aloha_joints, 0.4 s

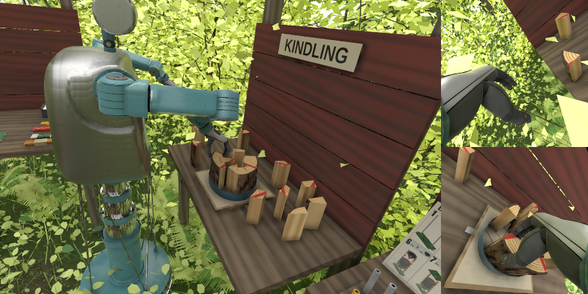R joints 91 13 -115 106 46 -85 123, 445 -50 942, -1 -2 -100, 95 -31 0, 45, tips 15 15 124, 21 75 126, 4 76 126. L joints 70 103 -81 123 58 -45 47, 376 477 1034, 0 0 -100, -98 -20 0, 73, tips 15 -3 124, 21 -91 126, 4 -91 126. Torso joints 386. Base. Camera 28 -933 1487, 39 80 -46, 91 -40 8
[1.216, 1.798, -1.422, 2.155, 1.019, -0.792, 0.825, 0.76, 0.015, -0.003, 0.124, 0.021, -0.091, 0.126, 0.004, -0.091, 0.126, 1.583, 0.221, -2.014, 1.853, 0.808, -1.492, 2.139, 0.47, 0.015, 0.015, 0.124, 0.021, 0.075, 0.126, 0.004, 0.076, 0.126, 0.386, 0.000, 0.000, 0.000]

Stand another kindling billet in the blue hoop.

[1.175, 1.668, -1.332, 1.984, 1.606, -0.705, -0.148, 0.77, 0.015, -0.002, 0.124, 0.021, -0.092, 0.126, 0.004, -0.091, 0.126, 1.635, 0.248, -1.966, 1.901, 0.862, -1.529, 2.109, 0.66, 0.015, 0.005, 0.124, 0.021, 0.088, 0.126, 0.004, 0.088, 0.126, 0.386, 0.000, 0.000, 0.000]
